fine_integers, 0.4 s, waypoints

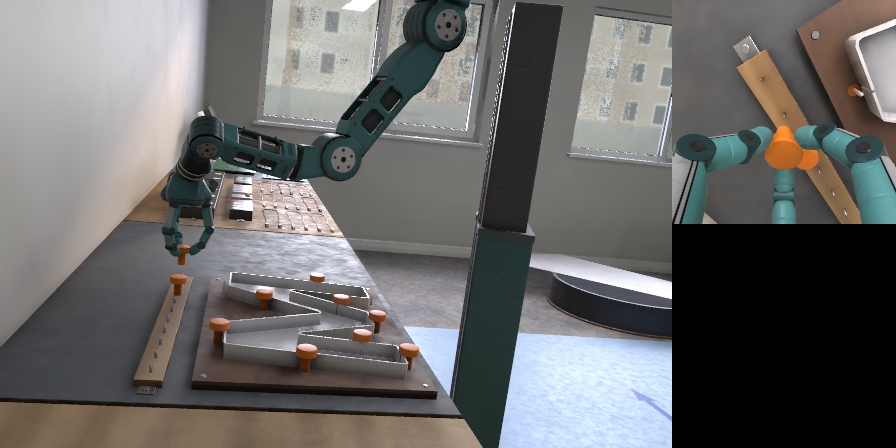R 513 205 95, 0 0 -100, -75 66 0, 24, tips 0 -19 151, 16 9 152, -19 11 152. Base. Camera -10 1415 422, 17 -97 -19, -98 -19 11
51342,20475,9523,-12963,28579,-14,2369,0,-1927,15082,1642,948,15158,-1923,1110,15163,0,0,0

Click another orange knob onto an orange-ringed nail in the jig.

45156,19349,9284,-15472,27236,212,3086,0,1416,12787,-2709,-1403,11110,2477,-1340,11113,-3,0,1
